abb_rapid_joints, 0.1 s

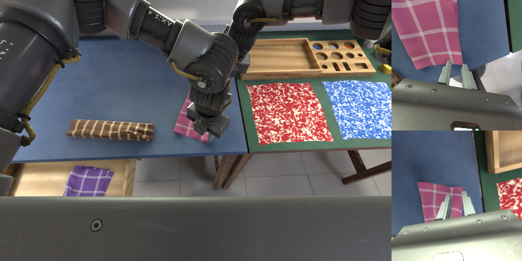R joints 96 12 -116 81 -58 4 160, 610 -101 823, 14 11 -98, 1 -99 -11, 25. L joints 98 -9 -114 106 -64 1 166, 387 -33 821, 0 -1 -100, -61 -79 1, 24. Torso joints 681. Base. Head 0 62. Camera 115 0 1358, 47 0 -88, 0 -100 0
T_ROB_R: MoveAbsJ [95.7,12.4,-115.7,80.6,-57.6,3.9,159.7], vmax, fine, tool0;
T_ROB_R: g_MoveTo 24.5;
T_ROB_L: MoveAbsJ [98.4,-8.9,-113.6,105.9,-63.6,1.4,165.8], vmax, fine, tool0;
T_ROB_L: g_MoveTo 24.2;
Set_torso [680.8];
Set_base [0.0,0.0,0.0];
Set_head [-0.1,61.9];

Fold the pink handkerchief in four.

T_ROB_R: MoveAbsJ [97.4,12.0,-115.3,80.8,-59.6,5.6,159.2], vmax, fine, tool0;
T_ROB_R: g_MoveTo 26.5;
T_ROB_L: MoveAbsJ [99.7,-7.2,-111.9,107.6,-63.3,2.2,165.4], vmax, fine, tool0;
T_ROB_L: g_MoveTo 26.2;
Set_head [-0.2,62.0];
